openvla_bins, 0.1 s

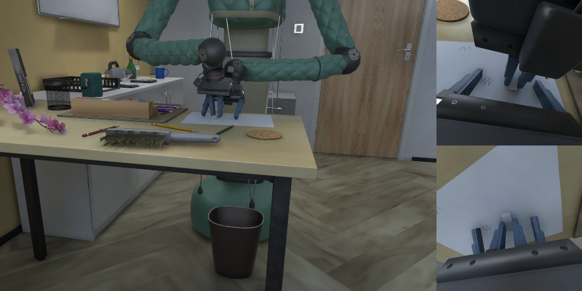R -5 -113 1131, 6 87 48, -93 -12 34, 16. L 6 -110 1132, -28 82 -49, -94 -12 33, 109. Base. Camera 958, 2 -96 -27

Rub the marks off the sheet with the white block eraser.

135 129 126 128 128 128 0 128 128 128 128 128 128 255 128 128 128
